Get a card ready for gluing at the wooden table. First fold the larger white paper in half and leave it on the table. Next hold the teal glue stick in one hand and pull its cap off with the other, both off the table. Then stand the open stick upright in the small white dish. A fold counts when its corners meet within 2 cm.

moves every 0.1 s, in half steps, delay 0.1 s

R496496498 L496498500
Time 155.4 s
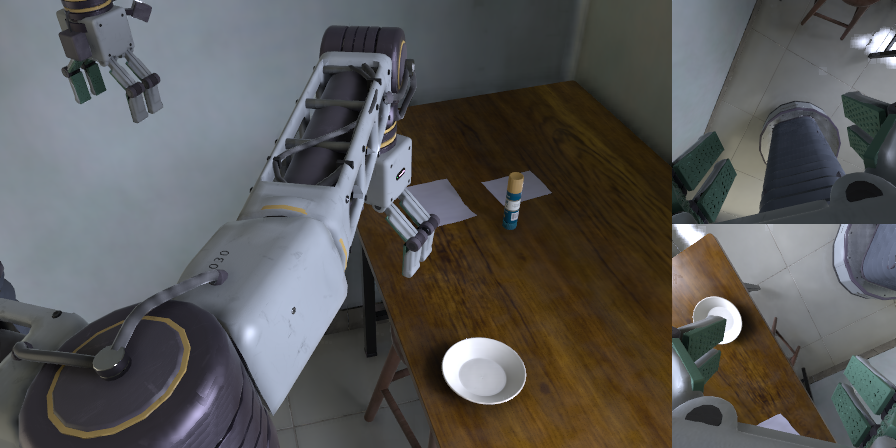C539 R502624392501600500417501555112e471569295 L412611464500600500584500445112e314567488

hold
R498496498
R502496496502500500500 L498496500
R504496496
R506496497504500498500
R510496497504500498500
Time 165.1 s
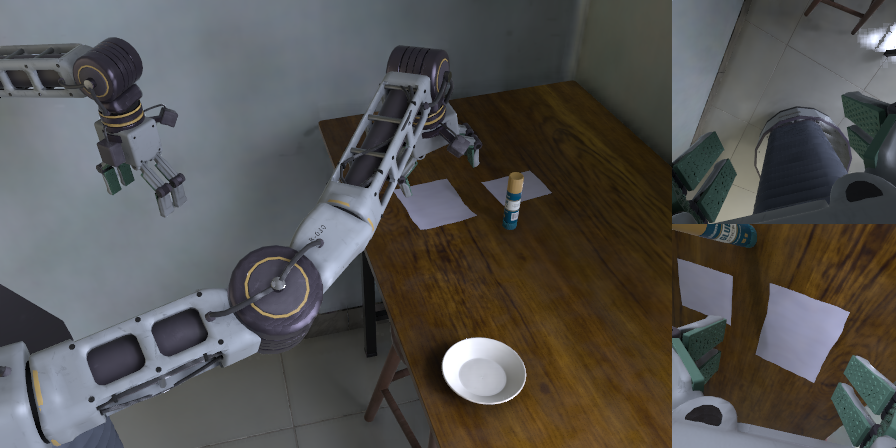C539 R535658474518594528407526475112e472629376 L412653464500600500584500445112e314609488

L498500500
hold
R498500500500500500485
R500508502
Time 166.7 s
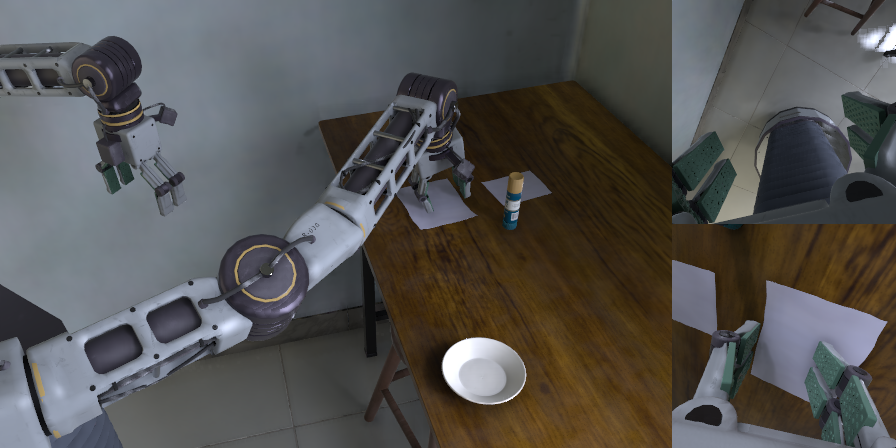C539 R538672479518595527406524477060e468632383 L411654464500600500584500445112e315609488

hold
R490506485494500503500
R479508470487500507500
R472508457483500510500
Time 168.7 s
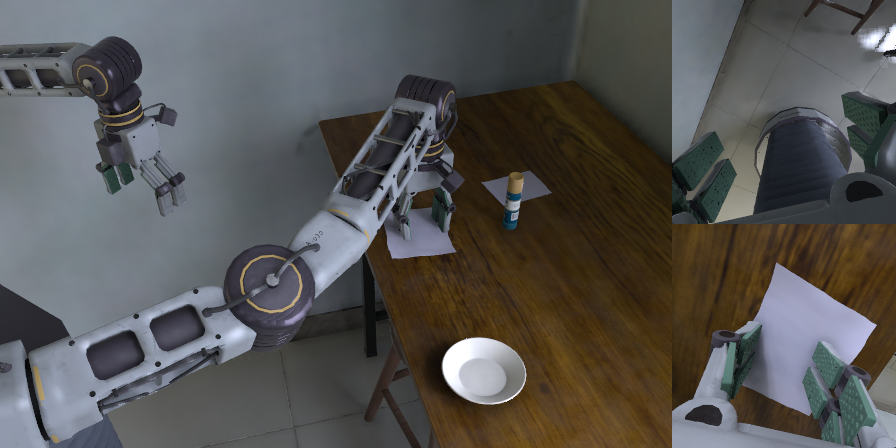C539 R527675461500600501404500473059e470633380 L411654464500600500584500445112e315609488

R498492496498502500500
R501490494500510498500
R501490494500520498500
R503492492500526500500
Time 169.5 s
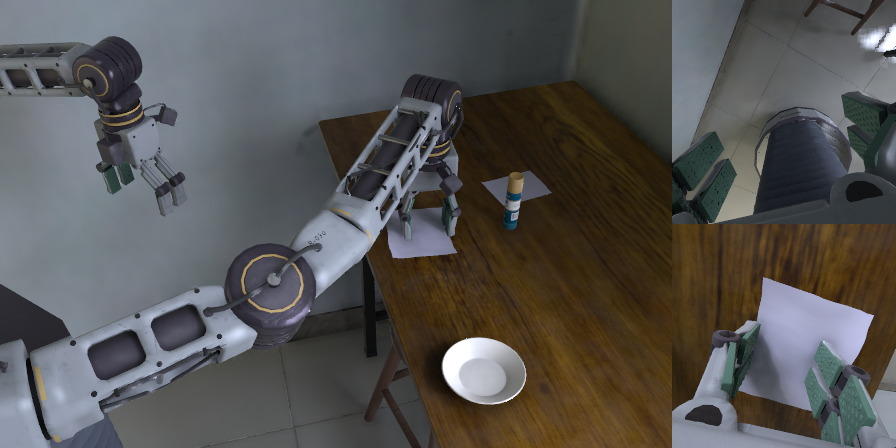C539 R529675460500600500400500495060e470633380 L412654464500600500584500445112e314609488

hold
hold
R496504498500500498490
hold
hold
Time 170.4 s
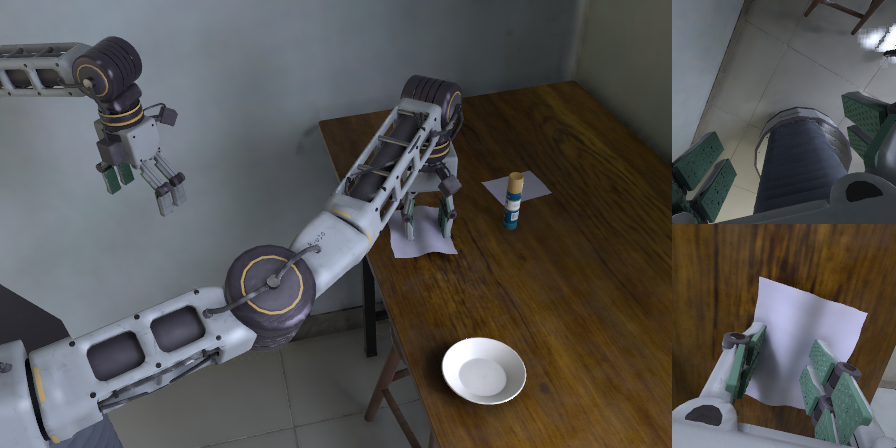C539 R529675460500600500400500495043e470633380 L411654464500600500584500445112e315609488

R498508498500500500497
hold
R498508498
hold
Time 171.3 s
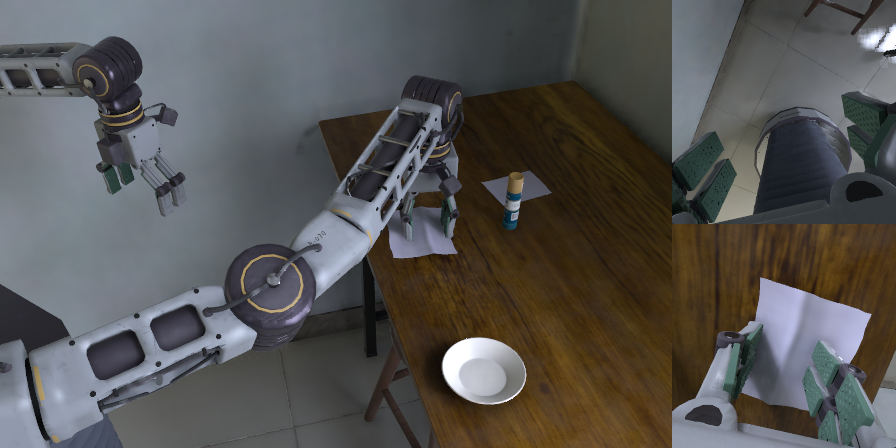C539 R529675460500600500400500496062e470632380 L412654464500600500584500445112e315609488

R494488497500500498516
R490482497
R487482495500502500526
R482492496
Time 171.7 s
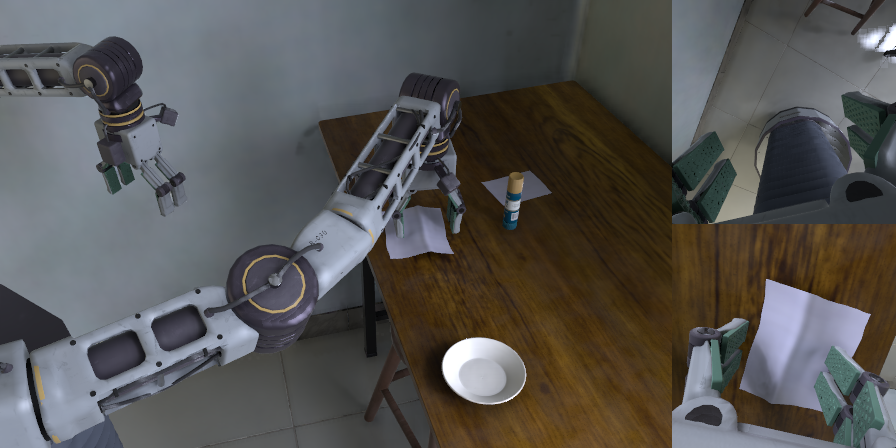C539 R528673460500600500400500496083e471632378 L412654464500600500584500445112e314609488

R480504498500502500524
R484512498
R488514499
R492508499
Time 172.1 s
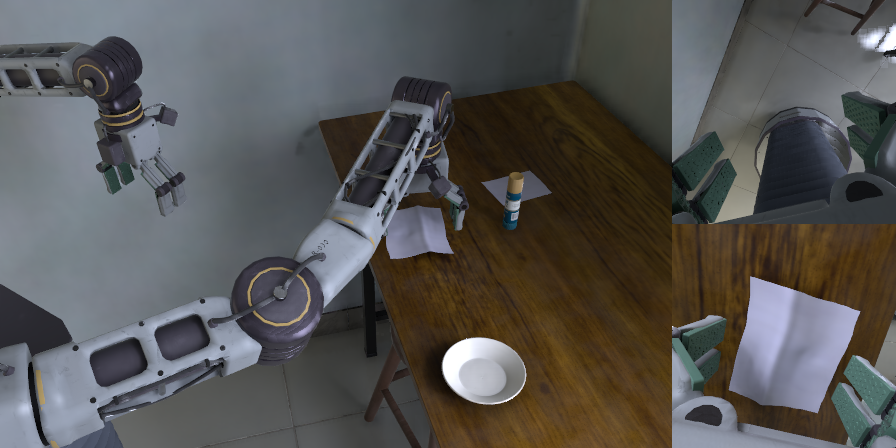C539 R526675459500600500400500498112e472634376 L412654464500600500584500445112e314609488

hold
hold
hold
R492504499
R490514499
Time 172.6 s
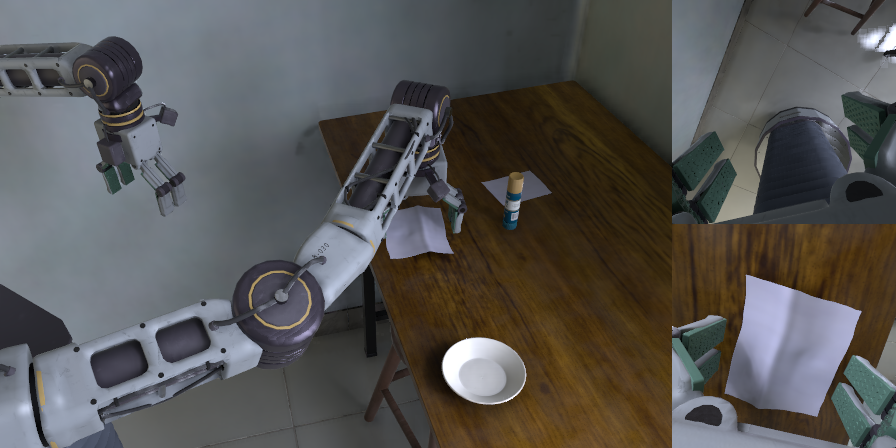C539 R525677459500600500400500498112e472635375 L412654464500600500584500445112e314609488

R494516497500502500500
R496510498
R496506500
R496506500500500500493
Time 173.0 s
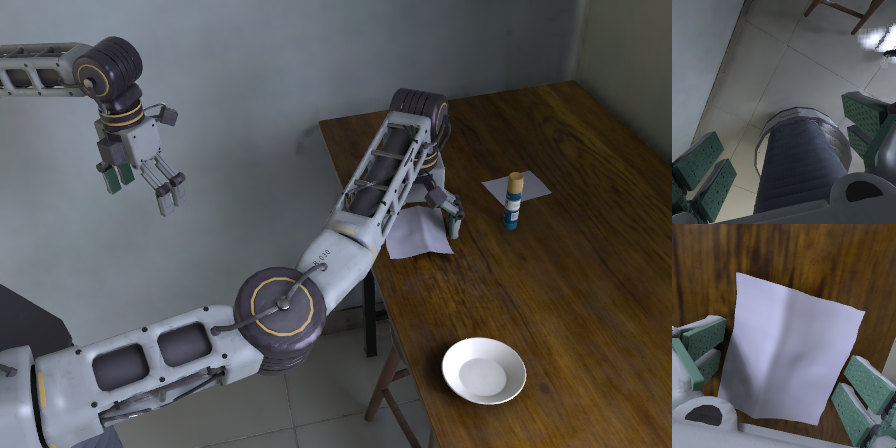C539 R524679459500600500400500498112e472637374 L412654464500600500584500445112e314609488

R498504500
R498502500500500500490
R498502500500500498490
R498502498500500498490
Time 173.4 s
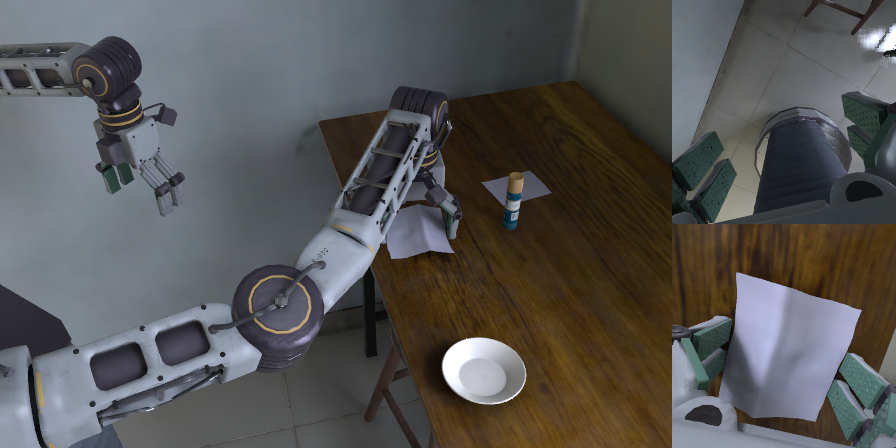C539 R524678459499600500400499498104e472636375 L411654464500600500584500445112e315609488

R498500498500500498490
R500500498500500498490
R500500498500500498490
R500498498500500498490
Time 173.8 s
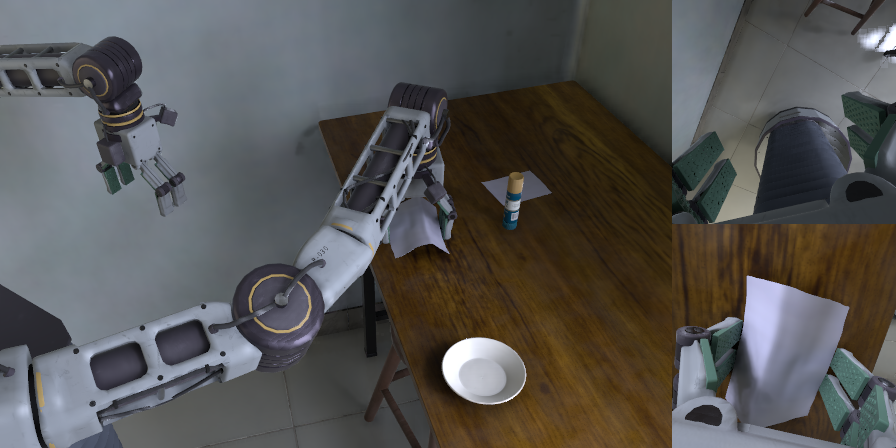C539 R524677459499600500400499498088e472636375 L411654464500600500584500445112e315609488

R498498498500500498490
R498498498500500498490
R498498498500500498490
R500498498500500498490
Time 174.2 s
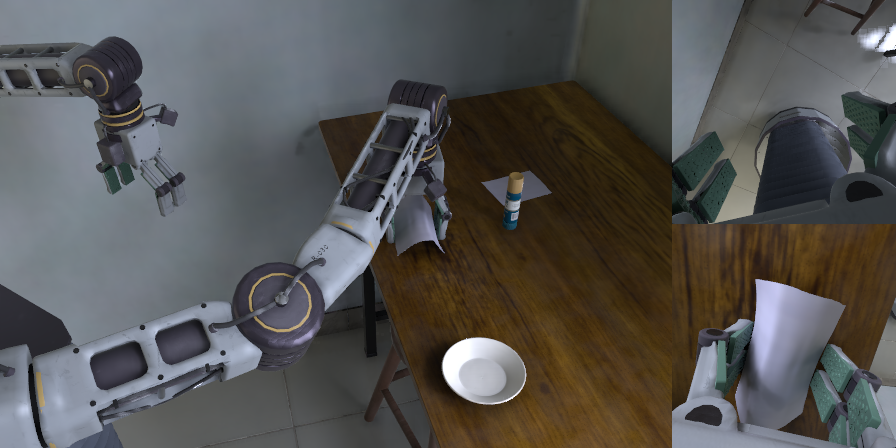C539 R524676459499600500400499498070e472635375 L412654464500600500584500445112e315609488

R500498498500500498490
R500498498500500498490
R500498498500500498490
R500498498500500498490
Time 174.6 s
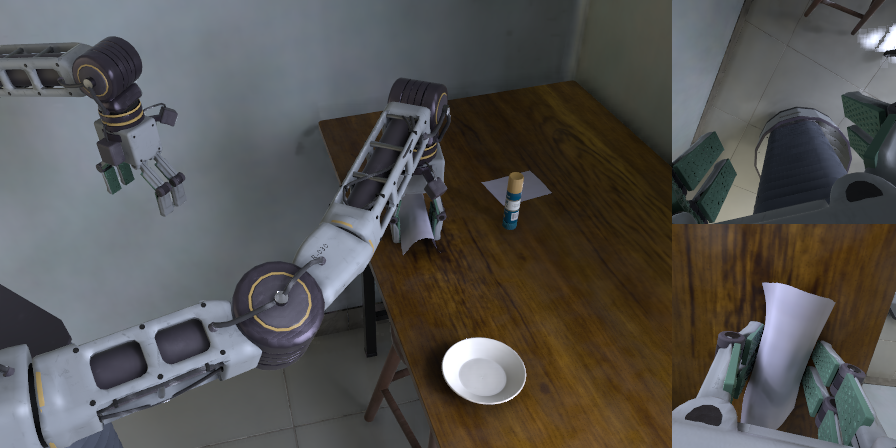C539 R524675459500600500400500498050e472635375 L412654464500600500584500445112e315609488

R498498500500500498490
R498496500500500498490
R498496500500500498490
R498494498500500498490
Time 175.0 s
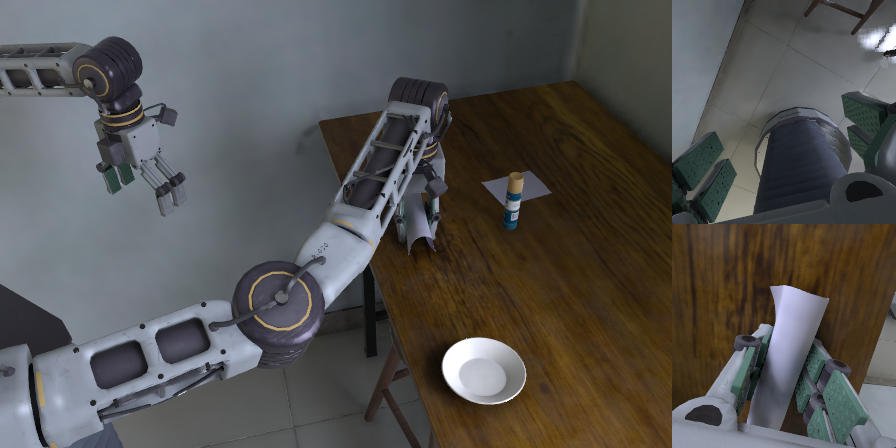C539 R524675459500600500400500498032e472635375 L412654464500600500584500445112e315609488

R498494498500500500490
R496494500500500500490
R496494500500500500490
R496496500500500498492
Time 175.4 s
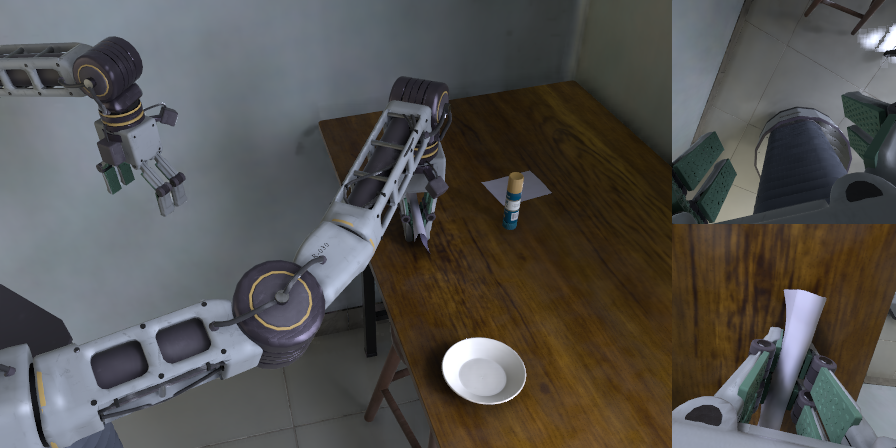C539 R524674459500600500400500498012e472635375 L412654464500600500584500445112e314609488

R496496498500500498495
hold
hold
R498498500500500500518
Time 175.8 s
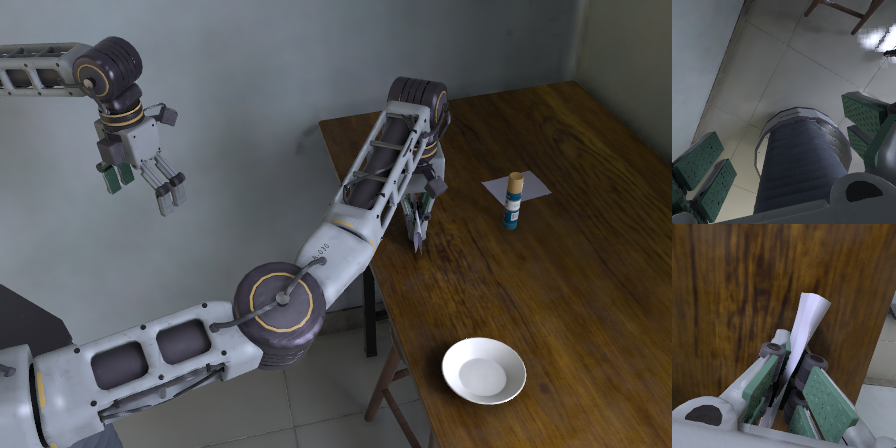C539 R524674459500600500400500498002e472635374 L412654464500600500584500445112e314609488

R498500500500500500533
R496494500
R496488498500500500524
R496480500
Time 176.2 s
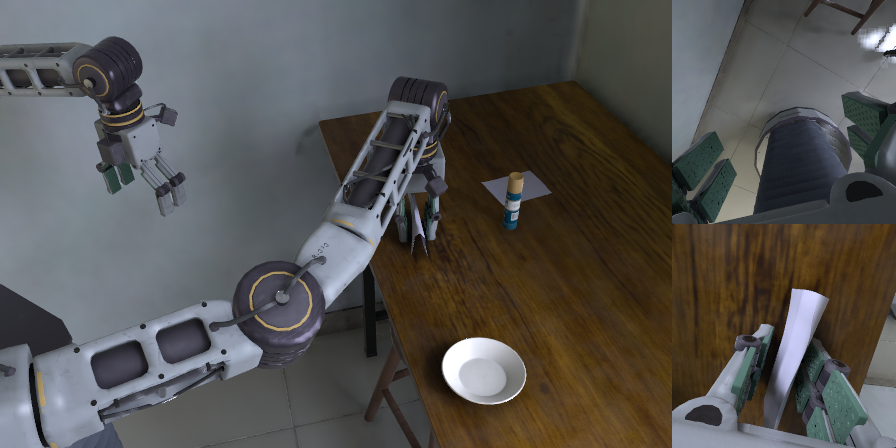C539 R524674459500600500400500498039e472635375 L412654464500600500584500445112e314609488

R496474500
R496472498
R498472498500500500487
R498480498
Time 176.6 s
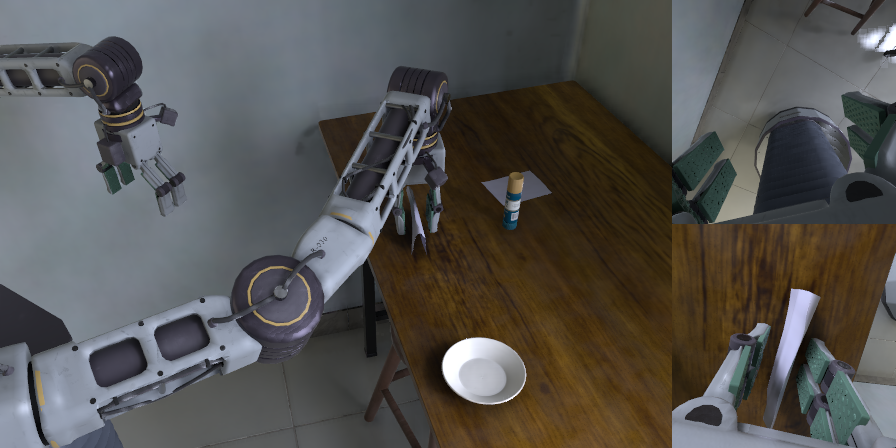C539 R524670459500600500400500498041e472633375 L412654464500600500584500445112e314609488

R496488500500500500472
hold
R496492500500500500485
R496490498
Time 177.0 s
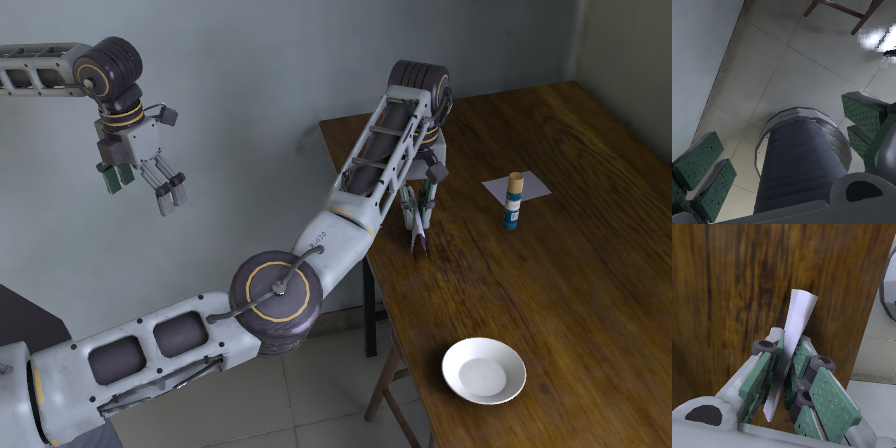C539 R524668459500600500400500498010e472632376 L412654464500600500584500445112e314609488

R498488498
R498486498
R496482498
R496484498
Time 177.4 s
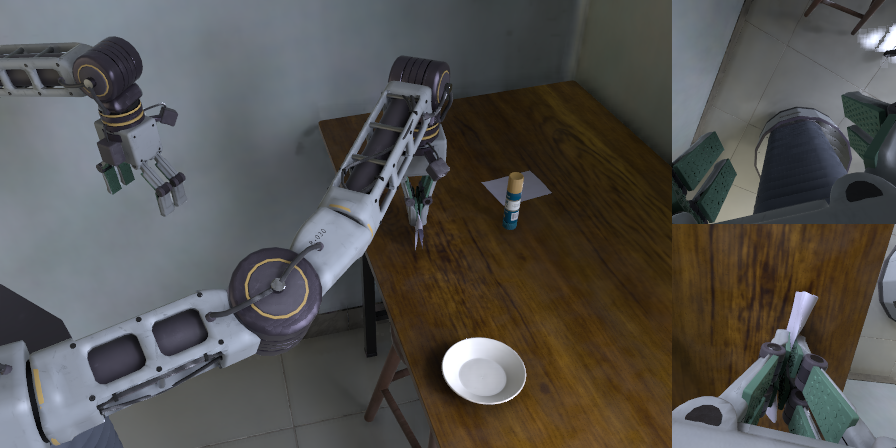C539 R524666459500600500400500498002e472631376 L412654464500600500584500445112e314609488

hold
R496496500
hold
hold
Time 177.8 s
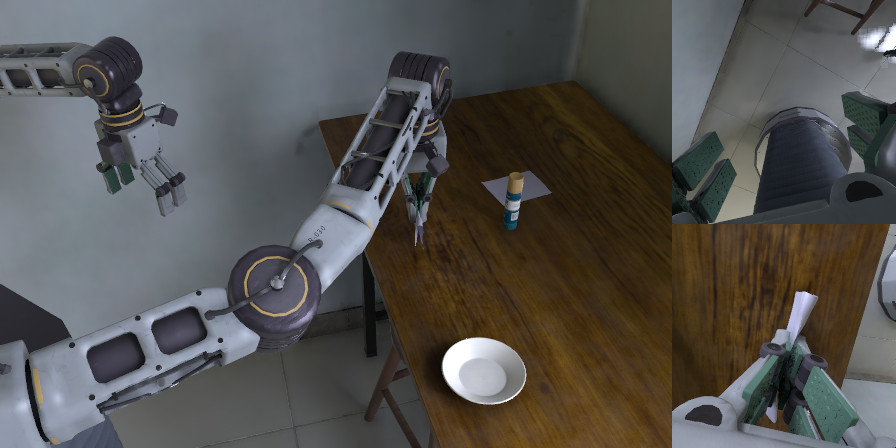C539 R524665459500600500400500498002e472630377 L412654464500600500584500445112e314609488

hold
R496498498501500490500
R494500497500500478500
R492500497501500472500
R492500499501500468500
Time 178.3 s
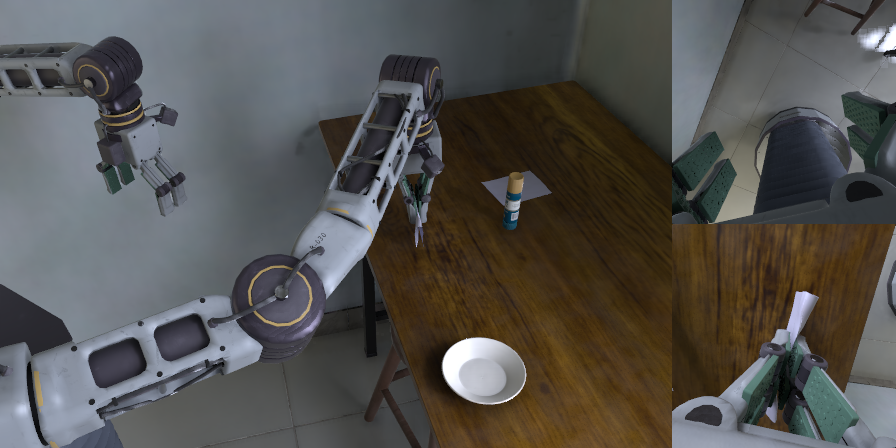C539 R524665459510599500401510498002e474633371 L412654464500600500584500445112e314609488

R492502499500500466500
R492502499500500466500e509508477
R492502499502500466500e509504475
R494500499502500466500
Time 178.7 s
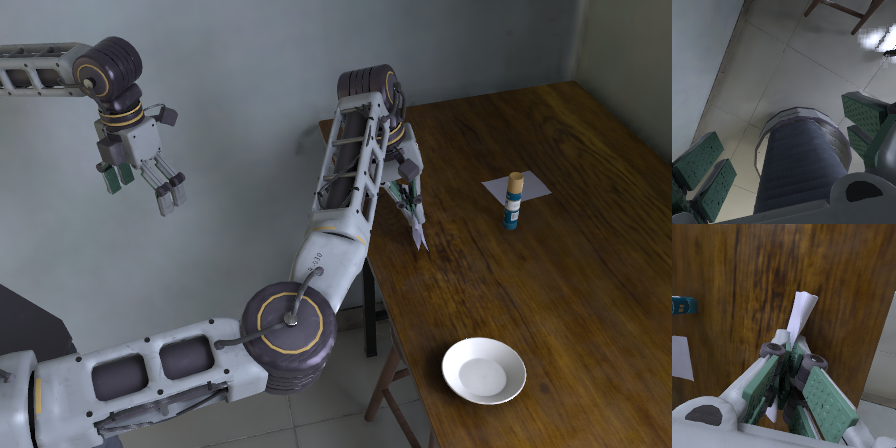C539 R523666459532595500405532498002e476635366 L412654464500600500584500445112e314609488

R494502499500500466500
R492506499500500466500
R492512499502500464500
R494516499502500466500
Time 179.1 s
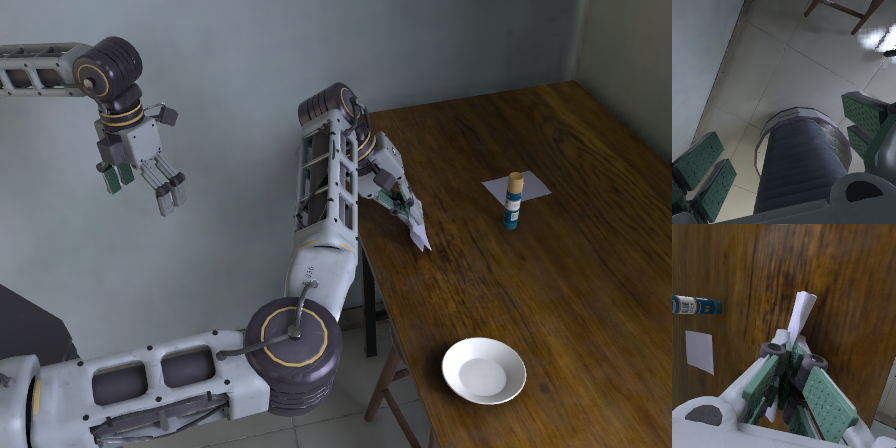C539 R522667459556583501417556498002e478637361 L412654464500600500584500445112e314609488

R494516499501500470500
R494510499501500476500
R496504500500500486500
hold
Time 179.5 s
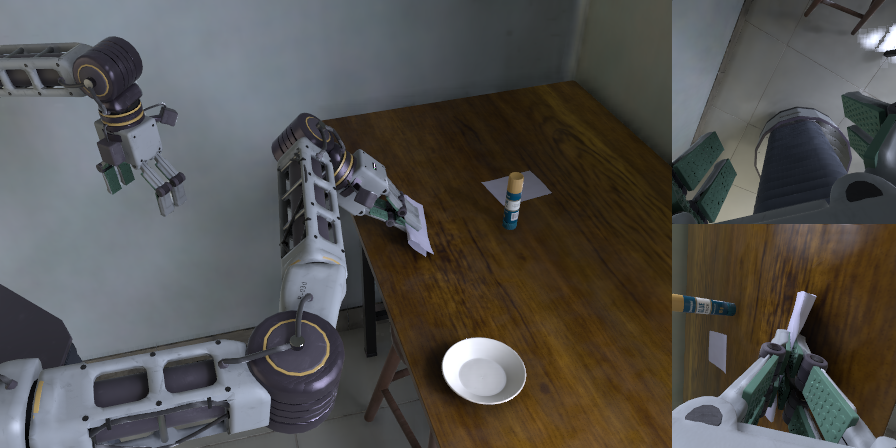C539 R521671459573569502431573499002e478640358 L412654464500600500584500445112e314609488

hold
hold
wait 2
R500496500
hold
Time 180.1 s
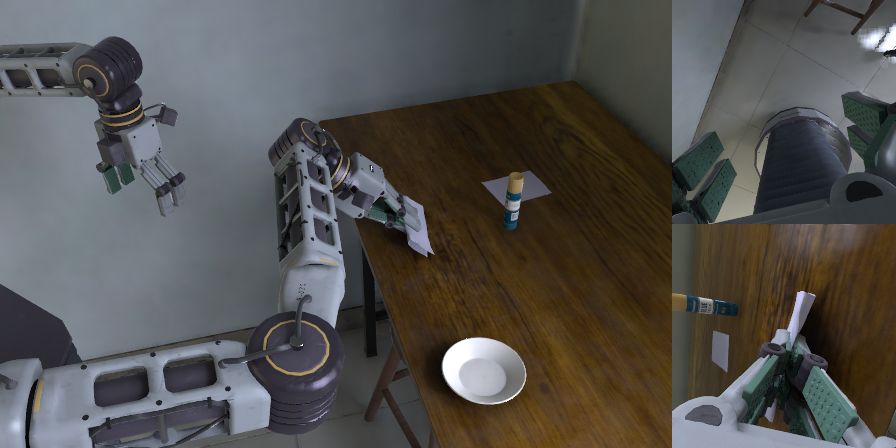C539 R521671459574567502433574499002e478640358 L412654464500600500584500445112e314609488

R498496500500500498500
hold
hold
R498496498500500500512
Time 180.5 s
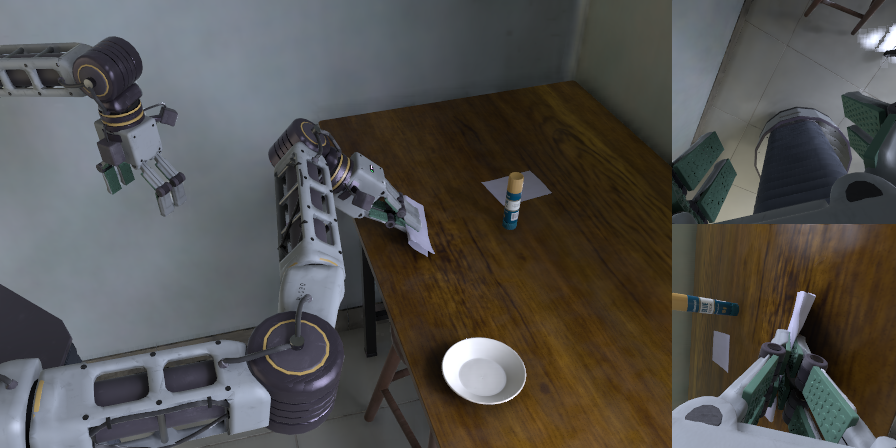C539 R522671459574567502433574499002e478640358 L412654464500600500584500445112e314609488

hold
hold
hold
R496494500500500500510
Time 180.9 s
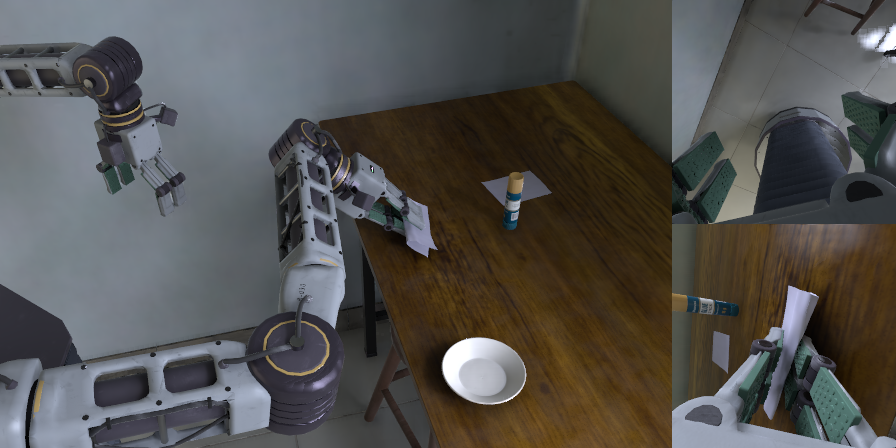C539 R522671459574567502433574499014e478640358 L412654464500600500584500445112e314609488

R490486499
R480474500500500500510
R468462499
R460456500500500500509
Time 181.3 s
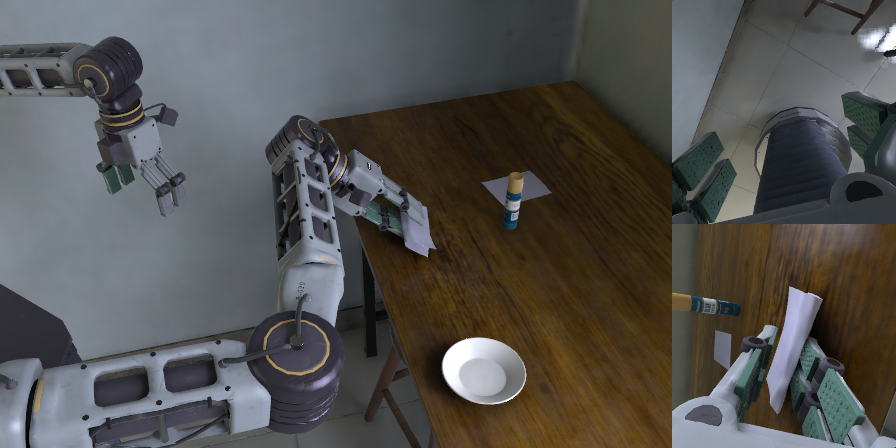C539 R520669459574567502433574499031e478639358 L412654464500600500584500445112e314609488

R456452499
R460454498
R474470499
hold
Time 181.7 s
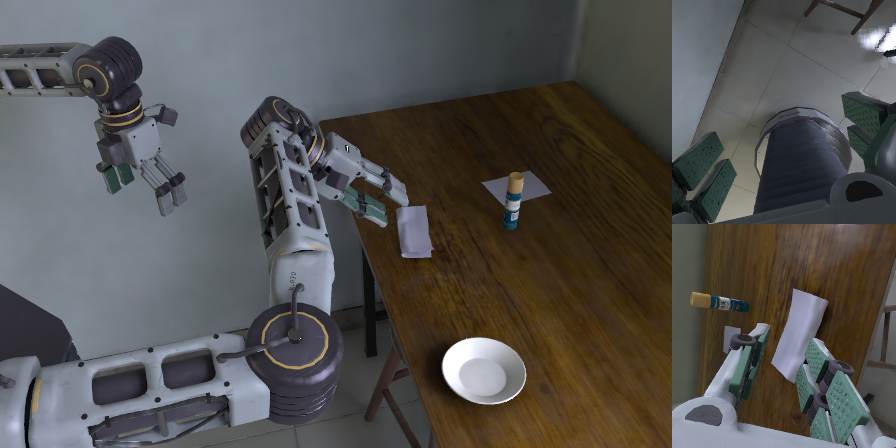C539 R511660459574567502433574499040e478637359 L412654464500600500584500445112e314609488

hold
hold
R504494498492496497500
R512492497485490494503
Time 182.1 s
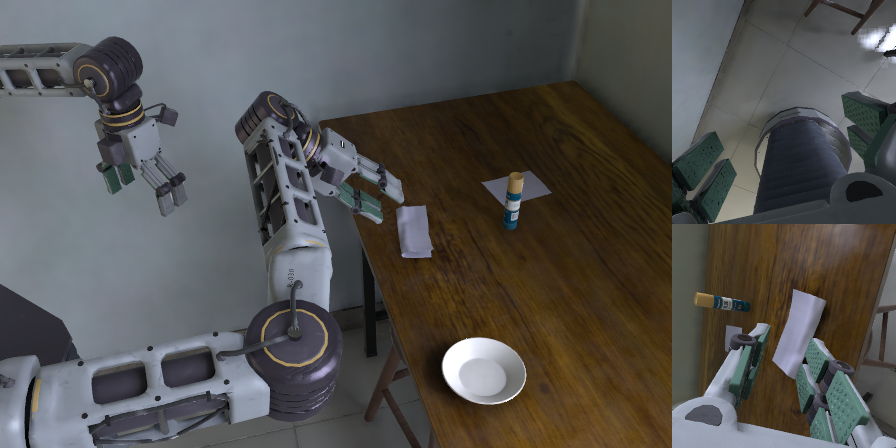C539 R510659459574567502433574499040e478637360 L412654464500600500584500445112e315609488

R518492498481486494500
R520492498477484493504
R522492498473482493500
R524490499471480491500
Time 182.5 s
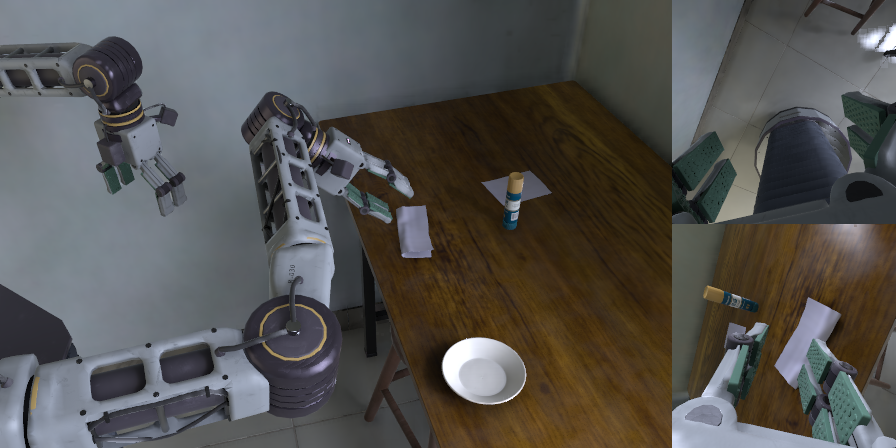C539 R515658459577564499438575479044e478634360 L412654464500600500584500445112e315609488

R525490497471480491500
R525492497471480493503e500486502
R524490499471480493500e500486502
R524490499473480491500e500488498
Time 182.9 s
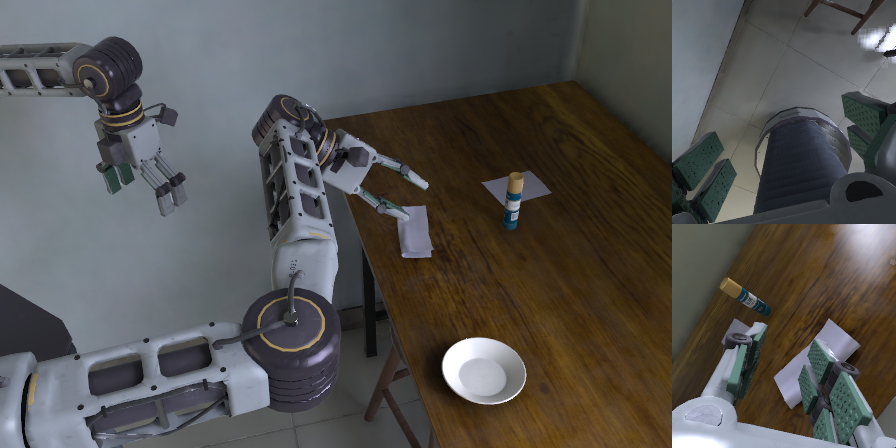C539 R520657458581559497446572456047e478632360 L412654464500600500584500445112e315609488

R524494499471480491500e500494500
R526490499471480491504e500490498
R525496497471480493500e500496496
R526492497473480491503e502490498
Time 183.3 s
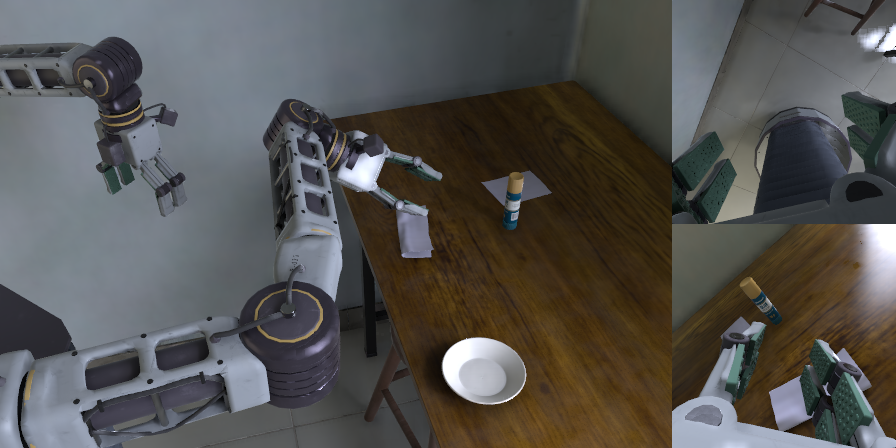C539 R526657458584553498459562434051e478630360 L411654464500600500584500445112e314609488

R525498497471480491500
R524500499471480493500
R524496501471480493500
R522502498471478493505
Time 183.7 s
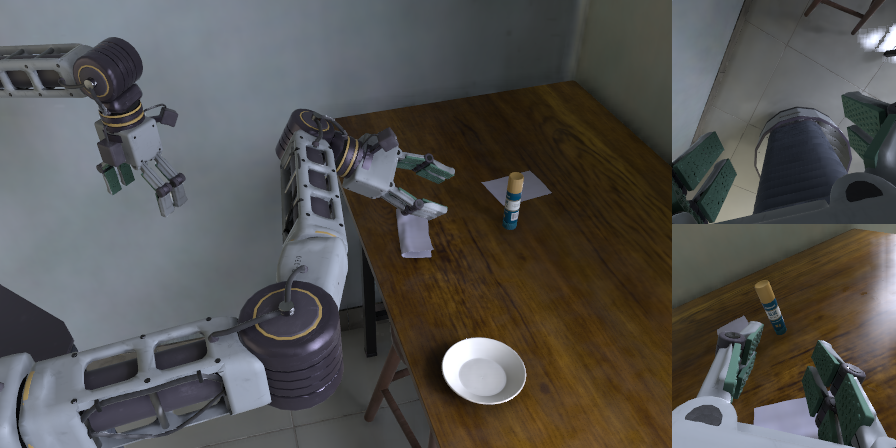C539 R532656458588548499473548416054e479628358 L412654464500600500584500445112e315610487

R524500499473480491500
R526500497473480491503
R524500499471480493500
R524500499471480493500
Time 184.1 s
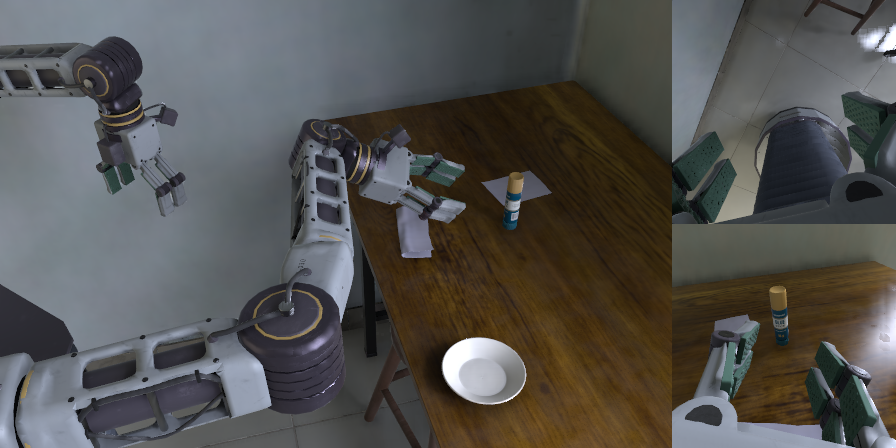C539 R538657458590543503490529405062e479627356 L412654464500600500584500445112e315610487

R522500498473480491500
R520500498475482491504
R516500498479484494500
R514498500482488496500
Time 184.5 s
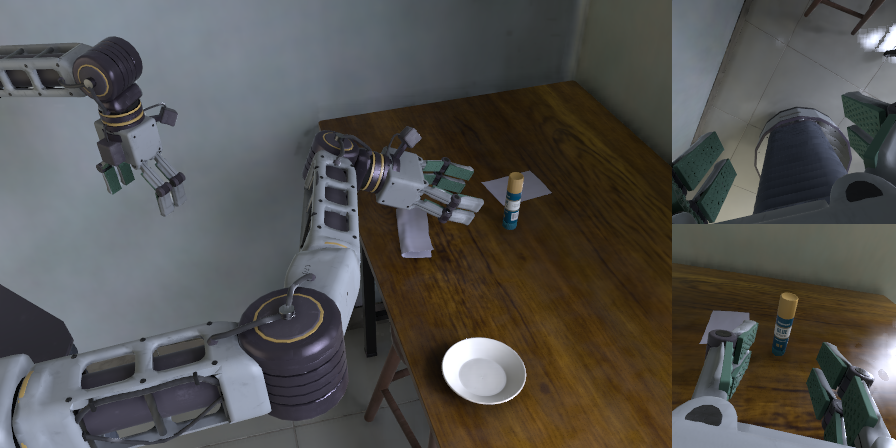C539 R544658458592539508505508400066e480626354 L412654464500600500584500445112e314610487

R506496499490492497500
hold
hold
hold
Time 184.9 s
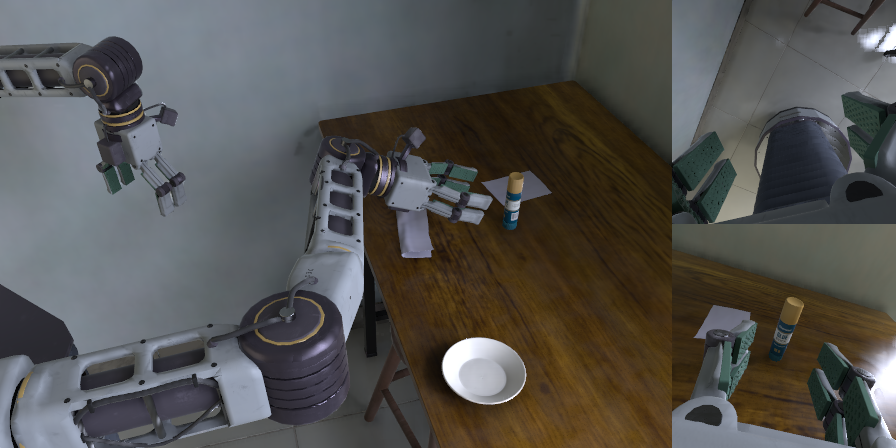C539 R546659458592537510511500401066e480626353 L412654464500600500584500445112e314610487

R490496497501502508495
R483496494500504518489
R475496491499504524500
R471496489499504526492
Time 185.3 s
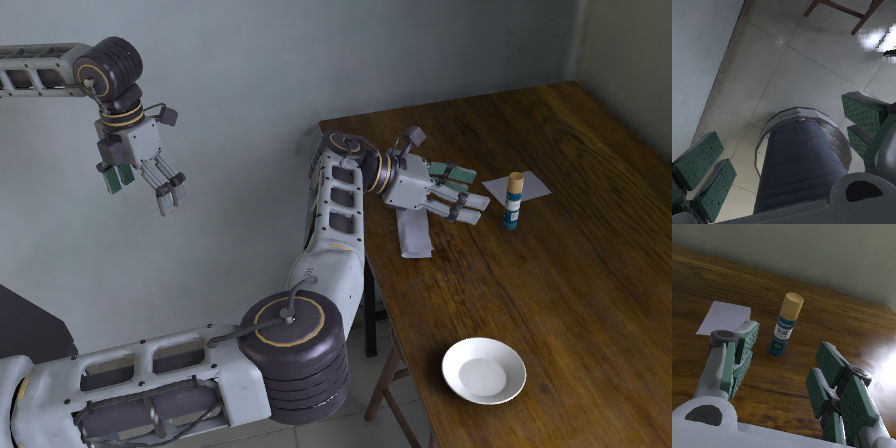C539 R544659457590543509510501401056e480625352 L412654464500600500584500445112e314610487

R469496487499506530500
R467498486498506534492
R465498486498506534500e499490510
R465498486498506534492e499490510
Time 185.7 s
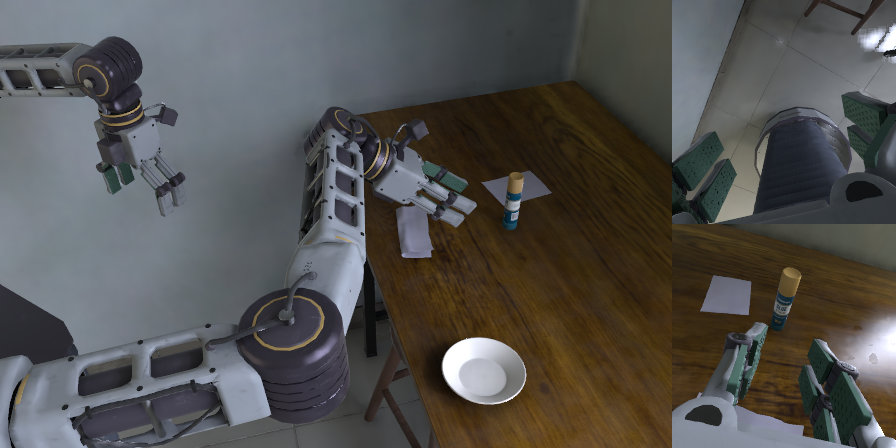C539 R538659455578562506506502400041e480624352 L412654464500600500584500445112e314610487

R465500486498506534500e499494512
R465506486498506534492e497496508
R467506488498506534500e497500510
R465504488499506532494
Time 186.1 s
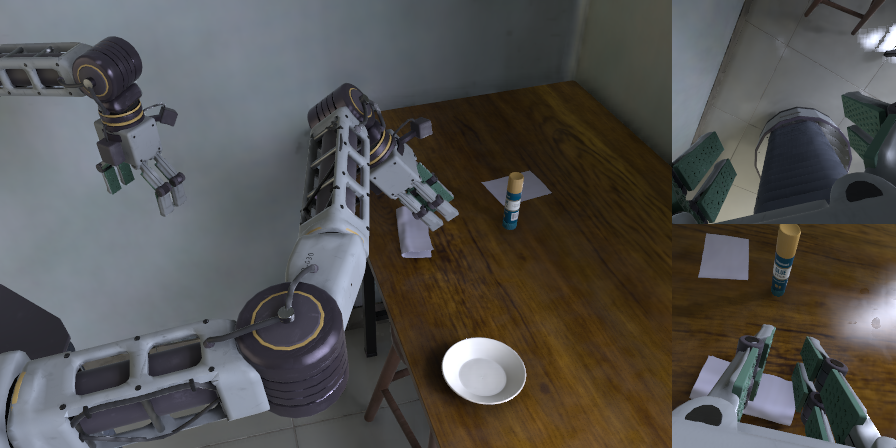C539 R531660452560580502502502400026e480622352 L412654464500600500584500445112e314609488

R467502488499506530500
R469506489499504530496
R475504491499504526500
R479502492500504520500
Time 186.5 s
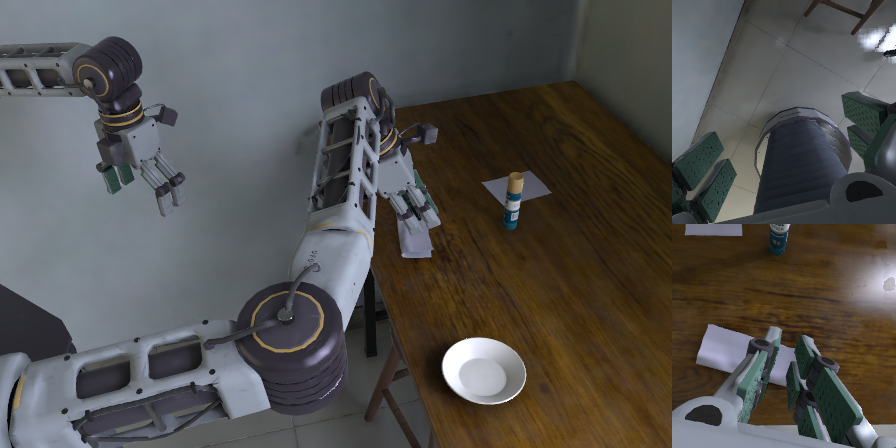C539 R524662450540592500498501400016e480623352 L412654464500600500584500445112e314609488

R486500497
R494496497500500504500
hold
hold
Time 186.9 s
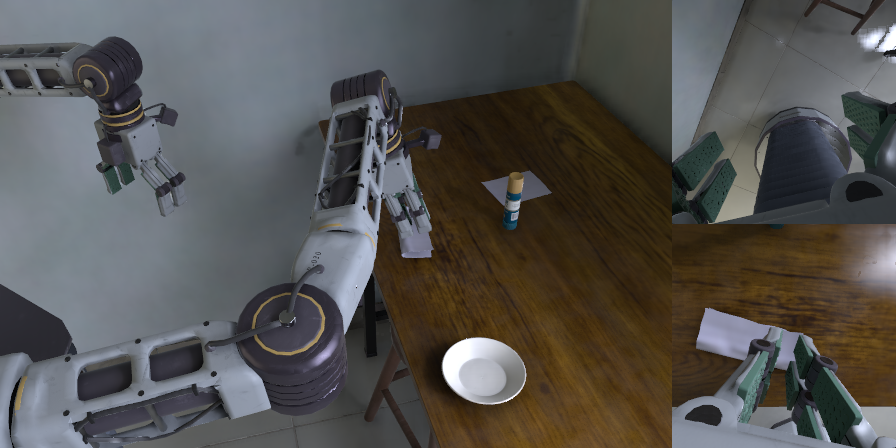C539 R522663449531595499496500400016e480623353 L412654464500600500584500445112e314609488

R498514500
R500530500
R500534498
R498528498
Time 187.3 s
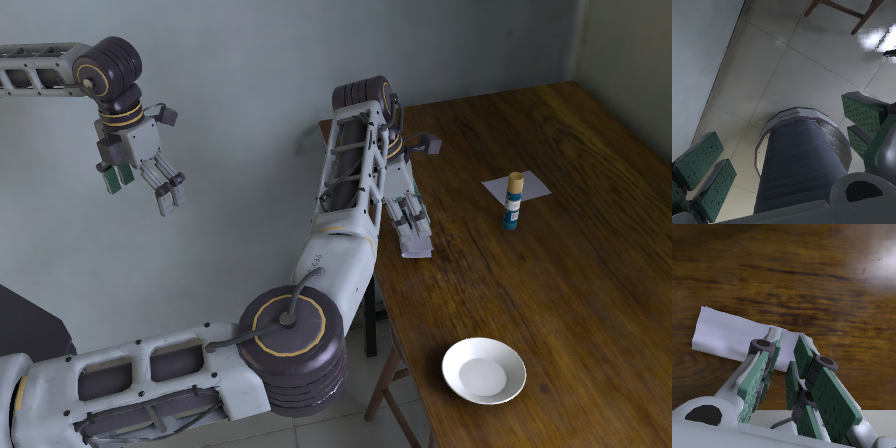C539 R522666449530595499496500400016e480624353 L412654464500600500584500445112e314609488

R496522500
R496516500
R498514500
R498512500
